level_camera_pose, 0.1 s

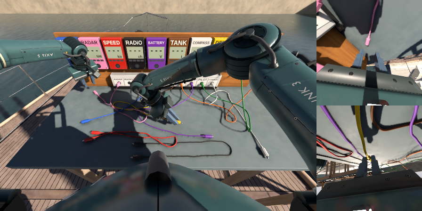R 73 394 294, 64 74 -20, 29 1 96, 13. L -365 354 507, -26 93 25, -69 0 -72, 31. Base. Head 0 46. Camera 439, 0 72 70, 100 0 0
R518598324564574480529501596013 L409589377474593525431500428031 B500500500 E500500

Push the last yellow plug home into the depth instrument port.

R523585328561579491514501599000 L409588377
